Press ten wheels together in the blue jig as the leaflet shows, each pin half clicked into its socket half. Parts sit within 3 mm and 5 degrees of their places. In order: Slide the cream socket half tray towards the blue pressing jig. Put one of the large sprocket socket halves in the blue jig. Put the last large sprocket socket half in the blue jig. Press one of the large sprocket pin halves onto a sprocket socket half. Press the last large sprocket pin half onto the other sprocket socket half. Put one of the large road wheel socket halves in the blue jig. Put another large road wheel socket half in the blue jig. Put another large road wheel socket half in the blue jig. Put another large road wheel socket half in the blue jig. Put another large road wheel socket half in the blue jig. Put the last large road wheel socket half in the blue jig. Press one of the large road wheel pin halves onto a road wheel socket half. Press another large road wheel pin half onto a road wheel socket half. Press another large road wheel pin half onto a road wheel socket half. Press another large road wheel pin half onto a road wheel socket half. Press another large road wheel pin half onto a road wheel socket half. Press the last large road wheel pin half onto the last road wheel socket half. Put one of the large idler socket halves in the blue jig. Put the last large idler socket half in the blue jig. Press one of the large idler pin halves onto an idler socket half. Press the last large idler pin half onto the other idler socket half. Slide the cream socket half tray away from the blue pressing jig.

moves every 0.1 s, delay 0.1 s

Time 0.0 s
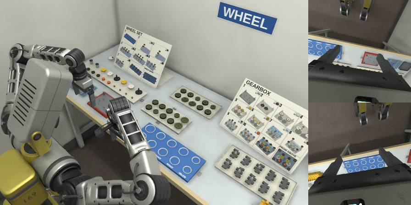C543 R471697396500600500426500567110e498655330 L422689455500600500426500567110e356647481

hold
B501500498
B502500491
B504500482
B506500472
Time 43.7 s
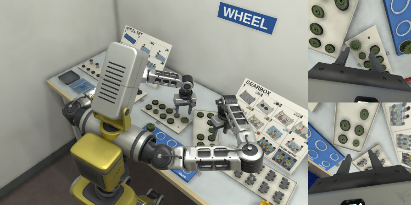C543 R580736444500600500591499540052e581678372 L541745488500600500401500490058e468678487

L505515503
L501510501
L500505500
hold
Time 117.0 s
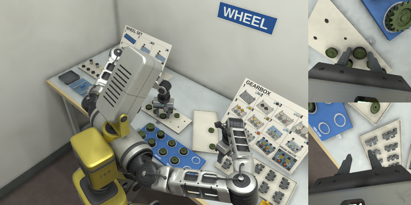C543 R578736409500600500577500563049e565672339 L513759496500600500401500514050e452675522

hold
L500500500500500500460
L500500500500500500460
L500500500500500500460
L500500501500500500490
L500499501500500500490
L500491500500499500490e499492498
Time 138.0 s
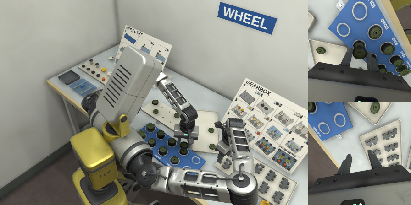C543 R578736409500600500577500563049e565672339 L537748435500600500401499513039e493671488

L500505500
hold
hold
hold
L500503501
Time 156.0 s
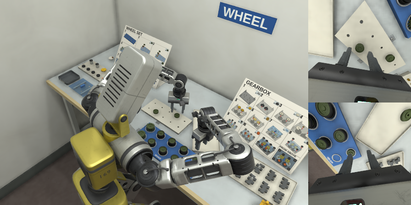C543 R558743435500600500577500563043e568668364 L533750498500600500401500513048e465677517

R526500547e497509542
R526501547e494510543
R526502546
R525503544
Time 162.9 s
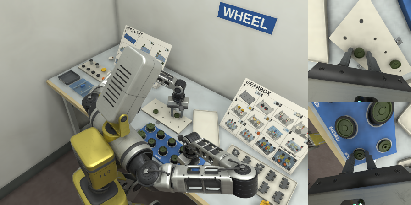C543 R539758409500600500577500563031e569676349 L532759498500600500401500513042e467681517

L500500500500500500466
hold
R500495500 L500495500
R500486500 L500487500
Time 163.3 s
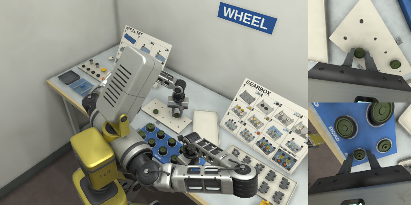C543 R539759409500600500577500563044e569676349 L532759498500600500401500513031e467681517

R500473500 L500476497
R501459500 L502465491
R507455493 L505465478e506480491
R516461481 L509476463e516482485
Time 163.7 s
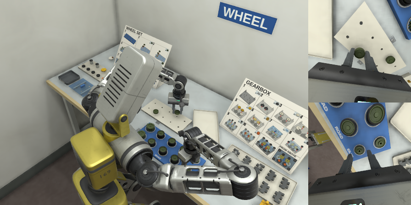C543 R539747409500600500577500563044e567672345 L533749496500600500401500513030e466677517

R526474470 L512487454
R533487463 L513495450
R535496460 L512499450
R536500459 L512500449
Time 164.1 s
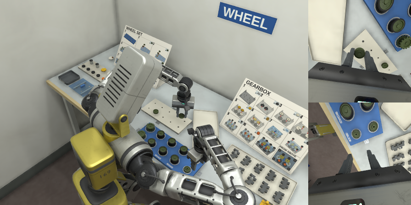C543 R549735398500600501577500563044e560676326 L537742478500600500401500513030e474672509

R537502459 L512500450e527497473
R537502459 L513500450e527497470
R536502459 L513500450e526499468
R536502459 L512501450e525501466
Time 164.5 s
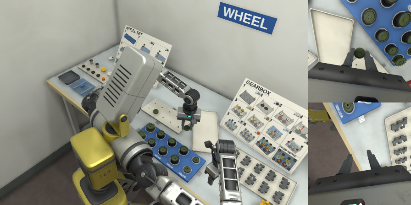C543 R565735381499600501577500563044e550689310 L543742456500600500401500513030e486671498

R532501464 L512501451
R524501473 L512500453
R515501483 L510502458
R507501493 L509505464500500500500
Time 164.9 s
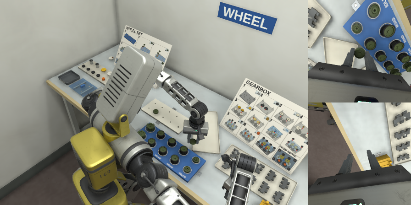C543 R578735366499600501577500563044e543696304 L548743435500600500401500513030e496672483

L507509473
L504514484
R500500500 L502514493
L500511498
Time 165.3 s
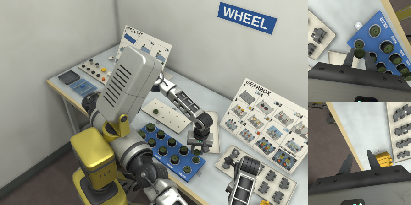C543 R579736364500600500577500563044e543697304 L551746423500600501401500513030e501676473

L500507500
hold
hold
L500500500
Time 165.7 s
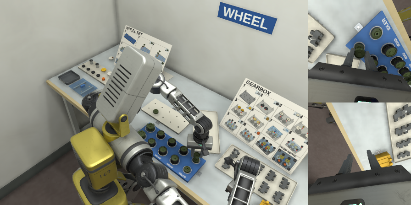C543 R579736364500600500577500563044e543697304 L551750423500600500401500513030e502678472

hold
L500502500500500499500e500498499
L501504500499500498500e499497501
L501506500499500497500
L501507500
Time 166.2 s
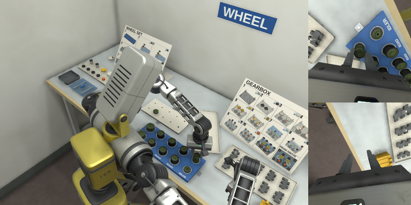C543 R579736364500600500577500563044e543697304 L551751423502600500401502513030e501677472

L500508500
L500508500
L500508500
L500509500
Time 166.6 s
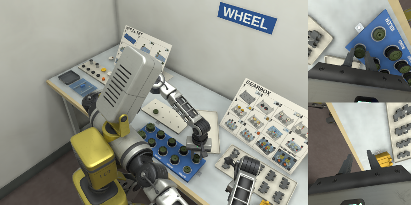C543 R579736364500600500577500563044e543697304 L551754423503600499401503513030e502678473

L500509500
L500510500
L500512500
hold
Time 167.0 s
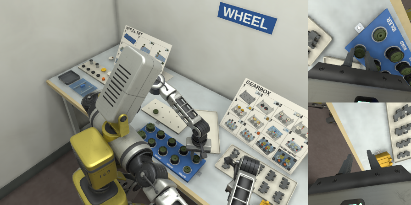C543 R579735364500600500577500563044e543697304 L551756423503600499401503513030e502679473

L500506500
L500498500
L500494500
L500493500
hold
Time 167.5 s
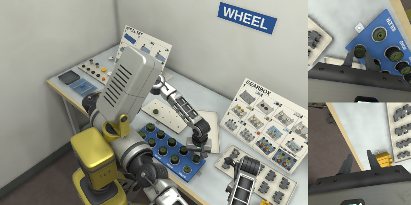C543 R579736364500600500577500563044e543697304 L551755423503600499401503513030e502679473

hold
hold
L500503500
L500507500
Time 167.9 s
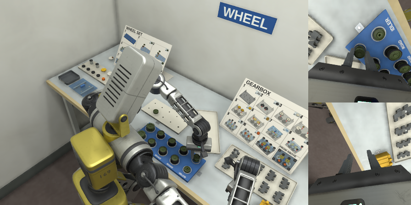C543 R579735364500600500577500563044e543697304 L551754423503600499401503513030e502679473

hold
hold
L500500500
hold
L500500500500500500512
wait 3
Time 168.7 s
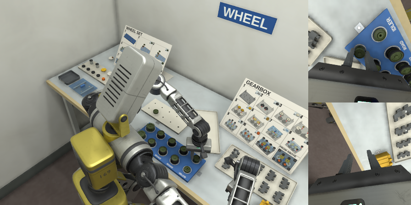C543 R579736364500600500577500563044e543697304 L551755423503600499401503513030e502680473

hold
hold
L500499500
L500491500
L499482502
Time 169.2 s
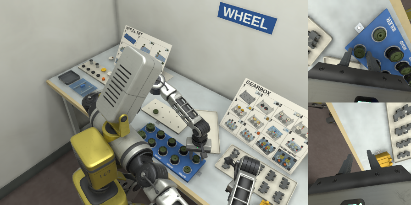C543 R579736364500600500577500563044e543697304 L551755423503600499401503513042e502680473

L493474513e491480512
L485471525
L479478536
L475490543500500501500
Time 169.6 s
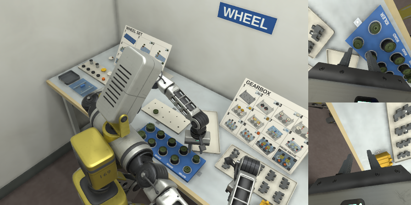C543 R579736364500600500577500563044e543697304 L548745428503600500401503513042e498672479

L473497546
L472500546e470493538
L472500546501500501500
L473500546
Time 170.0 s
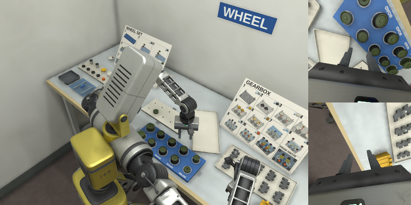C543 R579736364500600500577500563044e543697304 L537742447503600499401503513042e486668496

L473500547
L473500546500500501500
L473500546e460501526
L473501546500500502500e459501523
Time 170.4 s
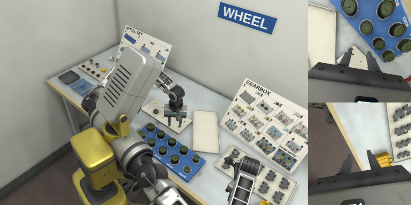C543 R579736364500600500577500563044e543697304 L525742467502600500401502513042e470668511

L473500546e459504520
L473500546e457506518
L474501544
L475502542
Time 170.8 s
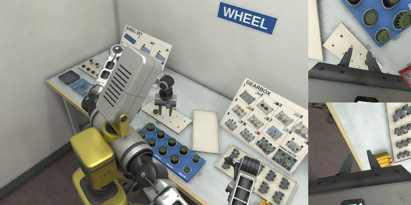C543 R579736364500600500577500563044e543697304 L513742487501600499401501513042e451670520

L478504537501500501500
L482507531
L488512521
L493516512
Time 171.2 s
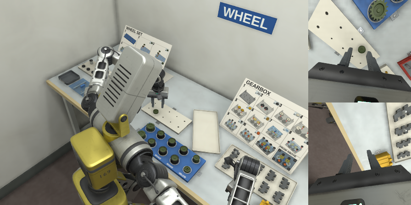C543 R579736364500600500577500563044e543697304 L504744503501600500401501513042e436674524

L498514504
L500510501e502501500
Le502498499
L500501500
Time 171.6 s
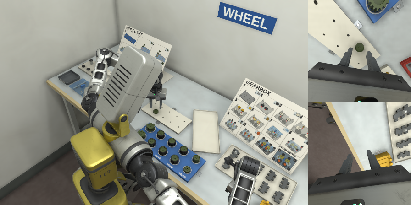C543 R579736364500600500577500563044e543697304 L502750506500600500401500513042e435677525

hold
hold
L500506500
L500511500
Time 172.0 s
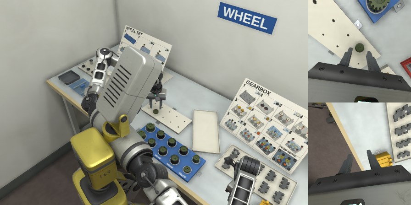C543 R579735364500600500577500563044e543697304 L502750506500600500401500513042e435677525

L500516500
L500517500
L500515500
L500510500
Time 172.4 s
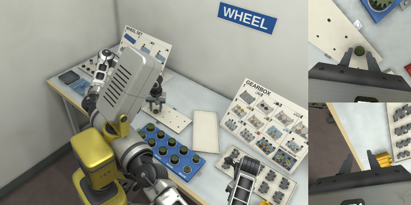C543 R579736364500600500577500563044e543697304 L502757506500600500401500513042e436679525

L500505500
hold
hold
hold
L500500500500500500460
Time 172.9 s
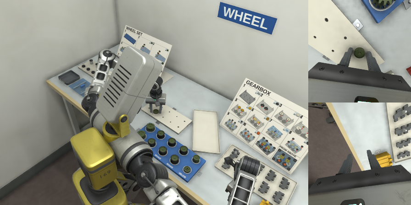C543 R579736364500600500577500563044e543697304 L502759506500600500401500513042e437680525

L500500500500500500460
L500500500500500500469
hold
L500495500
L500487500
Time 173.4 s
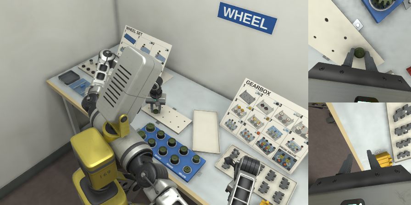C543 R579736364500600500577500563044e543697304 L502759506500600500401500513030e437680525

L501475496
L504465489e501483496
L509466477e512480494
L514476464e523482493
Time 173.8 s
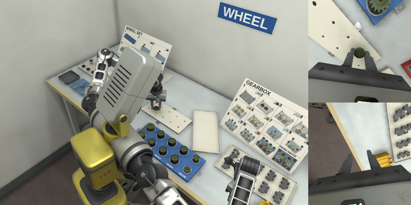C543 R579735364500600500577500563044e543697304 L503749504501600500401501513030e436676525

L517488455e533486491
L519496451e540489488
L519499450e542491485
L519500450e542492482
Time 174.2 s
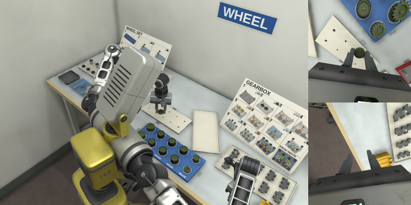C543 R579736364500600500577500563044e543697304 L510742486500600501401500513030e449670521

L519500451e542494479
L519501451e541495477
L519500451e540496473
L519500451e539497470
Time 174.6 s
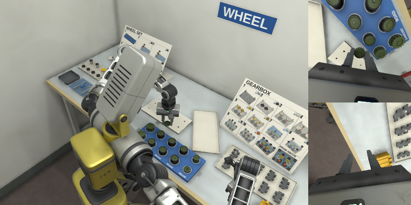C543 R579735364500600500577500563044e543697304 L518743465500600501401500513030e468666511

L519500451e537499467
L519500450e535500465
L519500451e532502463
L519500451e529503461
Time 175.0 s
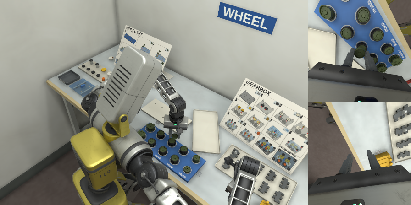C543 R579736364500600500577500563044e543697304 L526743443500600501401500513030e484666497

L518501452e526505460
L518500453e523506460
L516502458e519507463
L514504464e515508467
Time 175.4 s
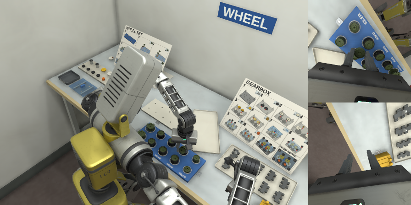C543 R579735364500600500577500563044e543697304 L534743422500600501401500513030e496668480

L511508473e511509474
L507513483e507509483
L503515492
L501512497
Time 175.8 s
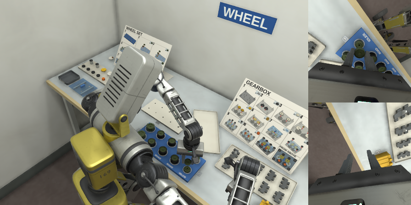C543 R579736364500600500577500563044e543697304 L539746410500600500401500513030e501671468

L500507499
L500503500
L500501501
hold
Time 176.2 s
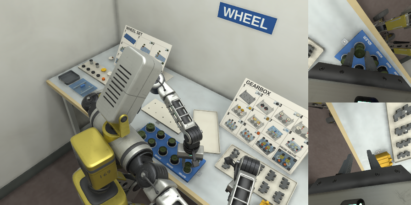C543 R579736364500600500577500563044e543697304 L539750409500600500401500513030e502673467

hold
hold
L500503500
L500506501
L500507500500500501500
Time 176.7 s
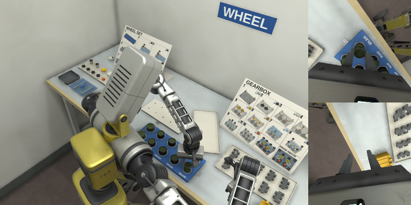C543 R579736364500600500577500563044e543697304 L539751409500600500401500513030e502674467

L500507500
L500507500
L500508500
L500509500
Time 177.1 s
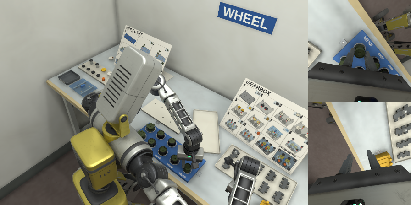C543 R579736364500600500577500563044e543697304 L539754409499600500401499513030e502676467

L500509500
L500509500
L500512500
L500512500500500500500
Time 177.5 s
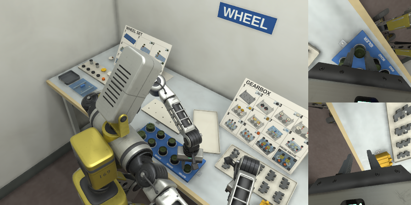C543 R579735364500600500577500563044e543697304 L539755409500600500401500513030e503677467

L500510500
L500503500
L500495500
L500494500
L500495500
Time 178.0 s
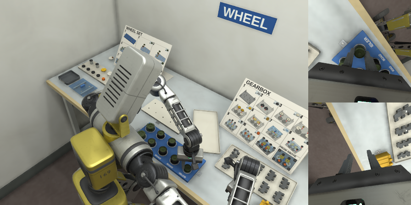C543 R579736364500600500577500563044e543697304 L539755409500600500401500513030e503677467

hold
hold
hold
L500503500
L500506500
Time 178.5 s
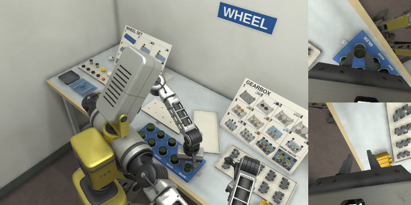C543 R579735364500600500577500563044e543697304 L539754409500600500401500513030e502676467

L499505500
hold
L500500500
hold
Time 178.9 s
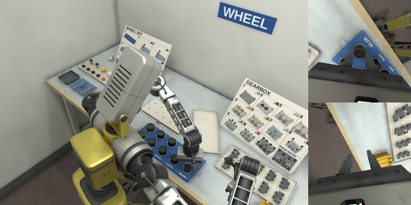C543 R579736364500600500577500563044e543697304 L539755409500600500401500513030e503677467

L500500500500500500513
hold
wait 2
L500499500
L500492500e498493500
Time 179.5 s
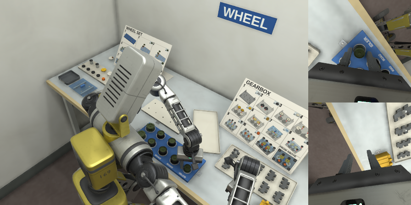C543 R579736364500600500577500563044e543697304 L539755409500600500401500513043e503677467

L501483502e497489502
L503475513e494486510
L506472526
L508478538
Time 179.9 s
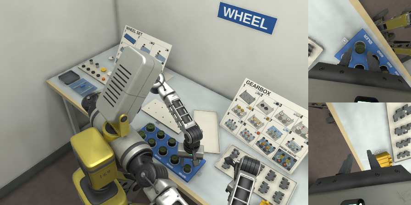C543 R579735364500600500577500563044e543697304 L540749412500600500401500513043e501673469

L510488546
R500500500 L511496550
L511500551
L511501550e487502526
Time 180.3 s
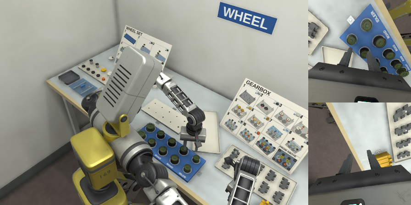C543 R579736364500600500577500563044e543697304 L544742430500600500401500513043e496671482

L511500550e487502523
L511500550e488504521
L511501550500499500500e489507520
L510502548e491507517
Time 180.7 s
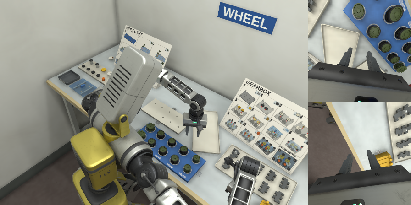C543 R579736364500600500577500563044e543697304 L548743452500600500401500513043e491672492

L510505545e493508513
L508510538
L506514529
L504517517
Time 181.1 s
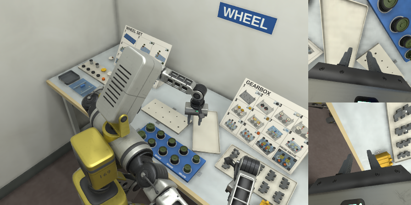C543 R579736364500600500577500563044e543697304 L552745471500600499401500512043e487676499

L502519507
L501515502
L500510500
hold
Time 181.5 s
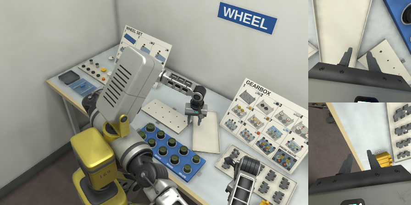C543 R579736364500600500577500563044e543697304 L554752476500600500401500512043e488681500

hold
hold
hold
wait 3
L500500500500500500470
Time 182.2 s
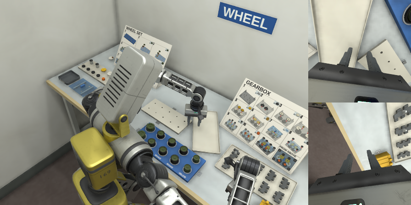C543 R579736364500600500577500563044e543697304 L554753476500600500401500512043e488681500

hold
hold
hold
L501504500
L501510500500501500500
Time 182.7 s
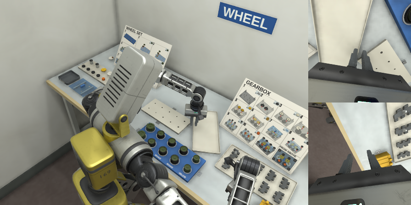C543 R579736364500600500577500563044e543697304 L554753476500600500401500512013e488681500

L501515500
L500517500
L500516500
L500512501
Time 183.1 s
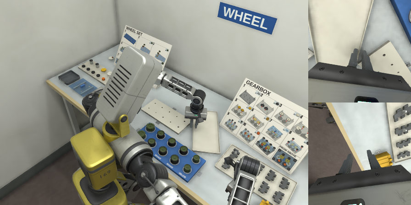C543 R579736364500600500577500563044e543697304 L554759476500600500401500513013e489685500

L500506501
hold
hold
hold
